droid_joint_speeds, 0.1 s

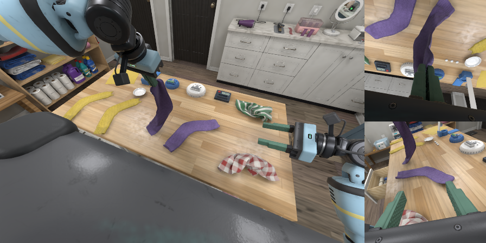R joints 37 28 -7 110 -88 79 -48, 464 -142 1017, 17 92 -34, 98 -18 -2, 68. L joints 142 59 -109 126 90 -79 62, 444 258 1127, 38 -1 -93, 6 100 1, 2. Torso joints 472. Base. Head 22 52. Camera 139 28 1385, 57 23 -79, 37 -93 0

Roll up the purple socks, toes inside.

[0.00, 0.00, 0.00, 0.00, 0.00, 0.00, 0.00, 0.38, 0.20, -0.10, 0.13, 0.15, 0.13, -0.30, 0.87, 1.00, 0.000, 0.000, 0.000, 0.00, 0.00, 0.00]
